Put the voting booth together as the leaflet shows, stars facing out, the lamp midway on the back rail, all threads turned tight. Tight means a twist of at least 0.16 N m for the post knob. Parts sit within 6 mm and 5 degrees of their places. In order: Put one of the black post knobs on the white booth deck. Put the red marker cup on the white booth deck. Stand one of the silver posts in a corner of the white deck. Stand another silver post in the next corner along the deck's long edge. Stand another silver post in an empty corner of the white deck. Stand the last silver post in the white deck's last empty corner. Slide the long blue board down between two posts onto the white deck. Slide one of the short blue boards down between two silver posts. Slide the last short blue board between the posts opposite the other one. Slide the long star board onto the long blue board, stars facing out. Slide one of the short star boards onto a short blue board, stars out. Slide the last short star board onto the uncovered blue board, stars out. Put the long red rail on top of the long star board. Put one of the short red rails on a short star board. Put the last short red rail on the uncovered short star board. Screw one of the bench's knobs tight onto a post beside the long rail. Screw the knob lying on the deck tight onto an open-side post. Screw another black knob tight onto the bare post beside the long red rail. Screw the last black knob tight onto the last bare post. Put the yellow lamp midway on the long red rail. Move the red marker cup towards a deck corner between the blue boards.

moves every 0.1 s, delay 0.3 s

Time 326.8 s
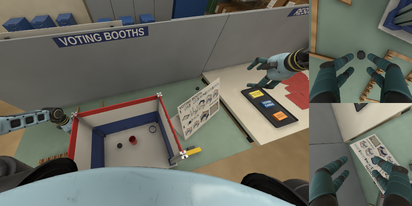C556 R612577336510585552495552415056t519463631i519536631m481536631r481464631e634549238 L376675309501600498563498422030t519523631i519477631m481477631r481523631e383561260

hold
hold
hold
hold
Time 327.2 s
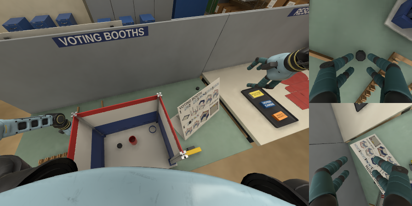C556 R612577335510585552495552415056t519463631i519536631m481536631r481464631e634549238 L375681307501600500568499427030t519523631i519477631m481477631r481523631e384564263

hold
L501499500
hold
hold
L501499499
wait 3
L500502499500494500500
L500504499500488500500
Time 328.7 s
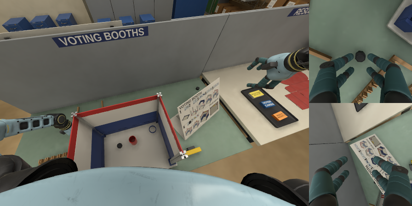C556 R612577335510585552495552415056t519463631i519536631m481536631r481464631e634549238 L375682307500600500575499434030t519523631i519477631m481477631r481523631e384565264

L500518499500489501500
L500521499
L500519499
L500513499
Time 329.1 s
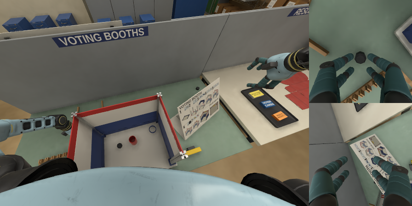C556 R612577335510585552495552415056t519463631i519536631m481536631r481464631e634549238 L375685307500600500588500452030t519523631i519477631m481477631r481523631e385567265

hold
hold
hold
hold
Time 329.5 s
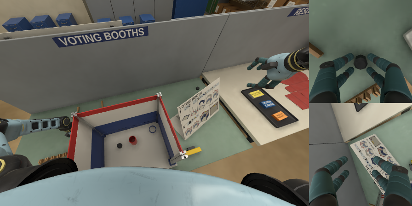C556 R612577335510585552495552415056t519463631i519536631m481536631r481464631e634549238 L375691307500600500590500456030t519523631i519477631m481477631r481523631e388571268

Lt500496500i500505500m500505500r500495500
hold
Lt500495500i500505500r500494500
Lt500495500i500505500m500505500r500494500
Lt500496500i500505500m500505500r500494500
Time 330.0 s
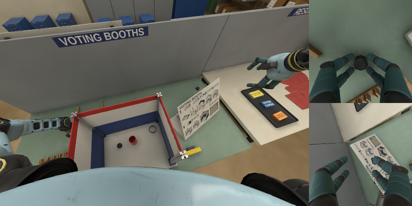C556 R612577335510585552495552415056t519463631i519536631m481536631r481464631e634549238 L375692307500600500590500456026t519521631i519479631m481479631r481521631e388572268

Lt500495500i500505500r500494500
Lt500495500i500505500m500505500r500494500
Lt500498500i500499500m500505500r500494500
Lt500498499i500505498m500504499r500495498
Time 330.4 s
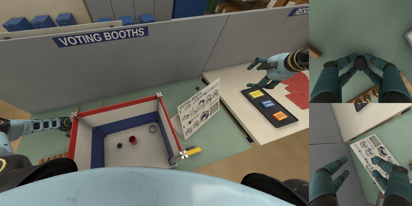C556 R612577335510585552495552415056t519463631i519536631m481536631r481464631e634549238 L375692307500600500590500456017t519516631i519484631m481483631r481515631e388572268

Lt500494497i500513495m500511495r500488494
Lt500490495i500520491m500516492r500483491
Lt500492497i500515494m500513494r500486494
Lm500511495r500488494
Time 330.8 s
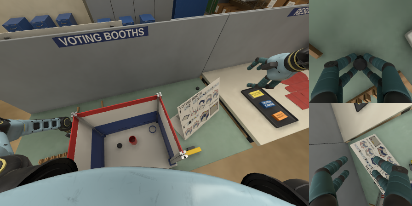C556 R612577335510585552495552415056t519463631i519536631m481536631r481464631e634549238 L375692307500600500590500456014t519514631i519484632m481486632r481513632e388572268

hold
L500491499
L500477500
L500460501500499499500
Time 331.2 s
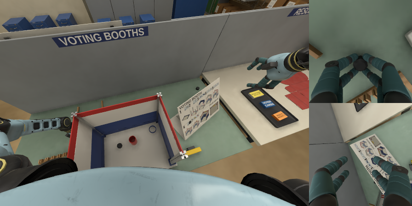C556 R612577335510585552495552415056t519463631i519536631m481536631r481464631e634549238 L375692307500600500590500456009t519512630i519487630m481488630r481511631e388572268

L499447502500498499500m500511495r500487494
L497437507500496499500t499492496i500515493m500513494r500485493
L494430514500495500500t499491496i500517492m500515493r500483492
L490425521500493500500t499490496i500518492m500516493r500482492
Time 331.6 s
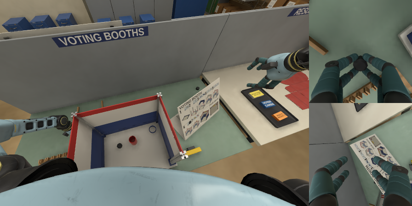C556 R612577335510585552495552415056t519463631i519536631m481536631r481464631e634549238 L375684307500600500590500456009t519512630i519487630m481488630r481511630e385568265

L487422525500492500500
L485421525500492500500r500483492
L484421523500492500500
L484420520500493500500
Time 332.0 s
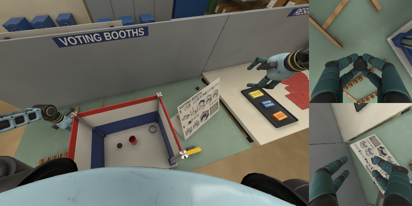C556 R612577336510585552495552415056t519463631i519536631m481536631r481464631e634549238 L373665311500600501592500460008t519512630i519488630m481488630r481510630e381558255

L484419518500493500500
L485418516499493499500
L485418514499493499500
L486417512499493500500
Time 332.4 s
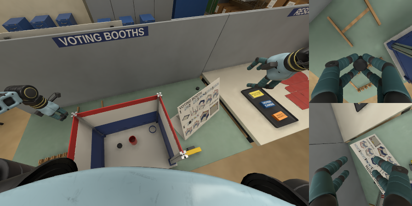C556 R612577336510585552495552415056t519463631i519536631m481536631r481464631e634549238 L368637319500600502595501469008t519512630i519488630m481489630r481510630e379554248

L487417511499493500500
L488421509499493500500
L489427508499493500500
L491440508499494500500
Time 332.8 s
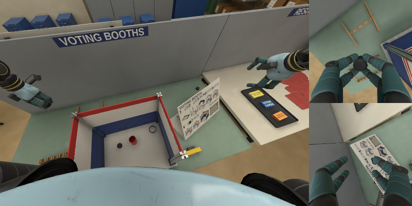C556 R612577336510585552495552415056t519463631i519536631m481536631r481464631e634549238 L363611324500600501597500476008t519512630i519488630m481489630r481510630e379552248

L494457509499494500500
L496474509499495500500
hold
hold
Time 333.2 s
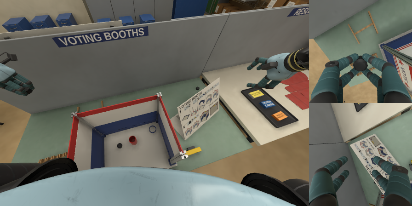C556 R612577336510585552495552415056t519463631i519536631m481536631r481464631e634549238 L359589327500600501599500484008t519512630i519488630m481489630r481510630e380550254

hold
hold
hold
hold
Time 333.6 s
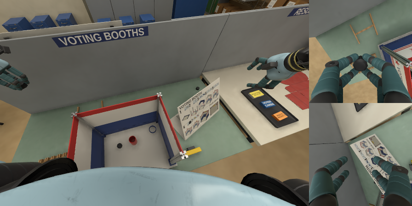C556 R612577335510585552495552415056t519463631i519536631m481536631r481464631e634549238 L358584329500600500599500487008t519512630i519488630m481489630r481510630e381549259

B500498501
B501491505
L501498498 B503481511
B506470518
L506496499 B507460523
B509452527
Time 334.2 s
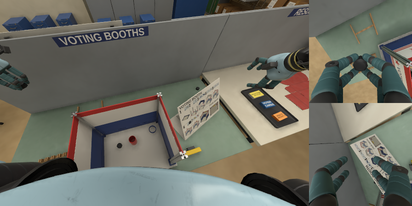C556 R612577335511585552495552415056t519463631i519536631m481536631r481464631e635549238 L358585329500600500599500487008t519512630i519488630m481489630r481510630e383549259

B510445531
B511440535
B512436537
B513433538
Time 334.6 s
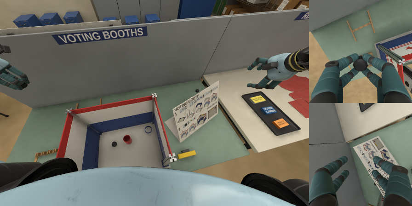C556 R613577336511585552495552415056t519463631i519536631m481536631r481464631e635549238 L359584329500600500599500487008t519512630i519488630m481489630r481510630e382549259

B513433539
B513434538
B512437536
B511442534
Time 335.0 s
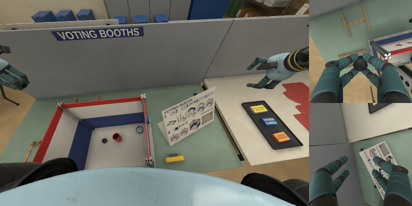C556 R612577336511585552495553415056t519463631i519536631m481536631r481464631e635549239 L358584330500600500599500487008t519512630i519488630m481489630r481510630e382549259

B510448530
B508455526
B506464521
B504474515
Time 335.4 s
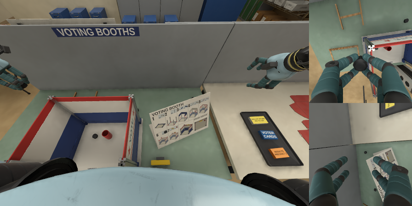C556 R612577336510585552495552415056t519463631i519536631m481536631r481464631e633549238 L358584329500600500599500487008t519512630i519488630m481489630r481510630e380549259

B503484509
hold
hold
hold
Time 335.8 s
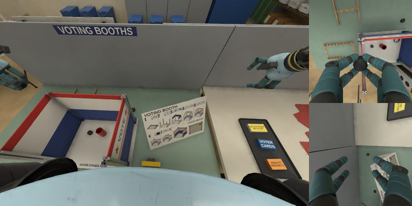C556 R611577335510585552495552415056t519463631i519536631m481536631r481464631e633549238 L358584329500600500599500487008t519512630i519488630m481489630r481510630e380549259

hold
hold
hold
L503507502
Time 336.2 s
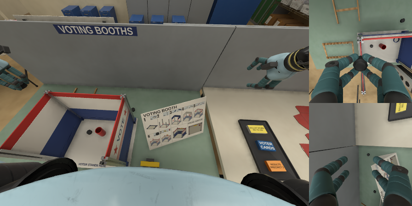C556 R612577335510585552495552415056t519463631i519536631m481536631r481464631e634549238 L358584329500600500599500487008t519512630i519488630m481489630r481510630e381549259

L502516506
L502522508
L502520508
L503513505
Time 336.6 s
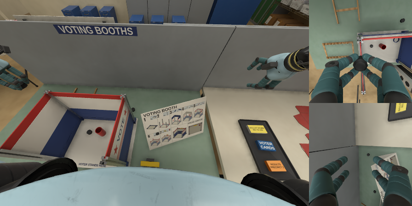C556 R612577335510585552495552415056t519463631i519536631m481536631r481464631e634549238 L358584330500600500599500487008t519512630i519488630m481489630r481510630e381549259

L502506502
hold
hold
hold
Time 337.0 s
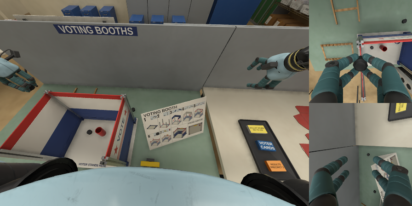C556 R612577335510585552495552415056t519463631i519536631m481536631r481464631e634549238 L359591332500600500599500487008t519512630i519488630m481489630r481510630e382550260

hold
L501505505
L502511512
L502515517500500501500
L502517518
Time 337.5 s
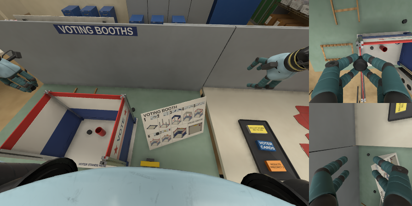C556 R612577335510585552495552415056t519463631i519536631m481536631r481464631e634549238 L359592332500600500599500487008t519512630i519488630m481489630r481510630e382550260

L502515514
L502513509
L501511504
L500510501
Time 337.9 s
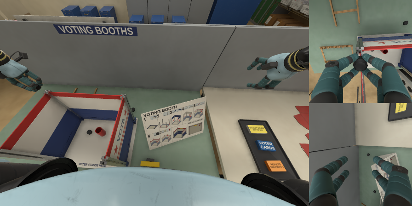C556 R612577335510585552495552415056t519463631i519536631m481536631r481464631e634549238 L359596337500600500599500487008t519512630i519488630m481489630r481510630e383551265

L500507499
hold
hold
hold
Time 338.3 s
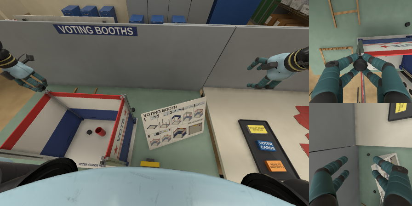C556 R612577335510585552495552415056t519463631i519536631m481536631r481464631e634549238 L360600340500600500599500487008t519512630i519488630m481489630r481510630e384552267

hold
hold
hold
L501499498
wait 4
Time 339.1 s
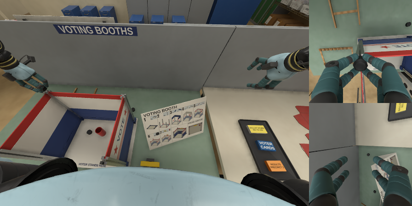C556 R612577335510585552495552415056t519463631i519536631m481536631r481464631e634549238 L360601340499600500599501487008t519512630i519488630m481489630r481510630e384552267

L500500499
L500501499499500499500
L500502499
L501504499
L501505499
L501506499
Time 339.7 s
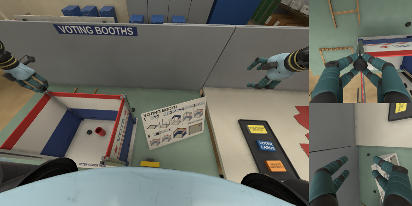C556 R612577335510585552495552415056t519463631i519536631m481536631r481464631e634549238 L360601340500600500599500487008t519512630i519488630m481489630r481510630e384552267

L500506499
L500499499
hold
hold
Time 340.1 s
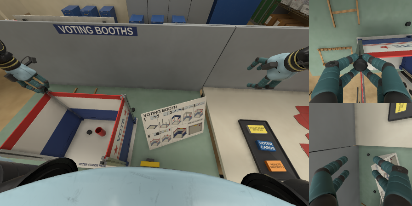C556 R612577335510585552495552415056t519463631i519536631m481536631r481464631e634549238 L360603340500600499599500487007t519512630i519488630m481489630r481510630e384552268

Li501518492m501515493r501484493
hold
hold
L500497498
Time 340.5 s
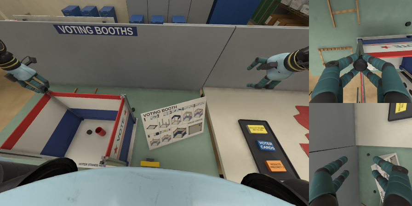C556 R612577336510585552495552415056t519463631i519536631m481536631r481464631e634549238 L360603340500600499599500487007t519511630i519488630m481489630r481510630e384552268

L500495499
hold
hold
Li501517492m501515493r501483492
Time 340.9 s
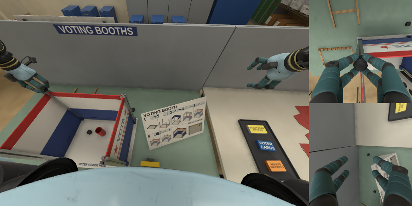C556 R612577335510585552495552415056t519463631i519536631m481536631r481464631e634549238 L360602340500600499599500487007t519512630i519488630m481489630r481510630e384552268

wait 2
L501499498501500500500
L501499497
L501500497501500501500
hold
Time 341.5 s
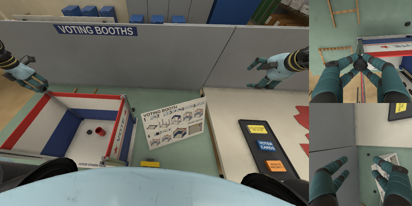C556 R612577335510585552495552415056t519463631i519536631m481536631r481464631e634549238 L360601340500600499599500487007t519512630i519488630m481489630r481510630e385552268

L501501498
L500502498
L500504498
L500505499
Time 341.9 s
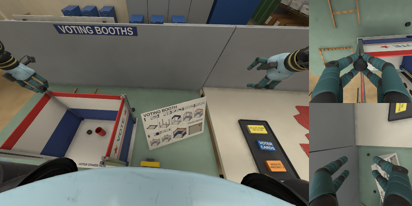C556 R612577335510585552495552415056t519463631i519536631m481536631r481464631e634549238 L360602339500600500599500487007t519512630i519488630m481489630r481510630e384552267

L501506499
L500499499
L500499499
hold
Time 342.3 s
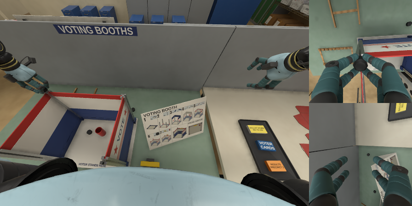C556 R612577335510585552495552415056t519463631i519536631m481536631r481464631e634549238 L360603339500600500599500487007t519512630i519488630m481489630r481510630e384552266

hold
hold
Li501517492m501515493r501483492
Li501517492m501515493r501483492
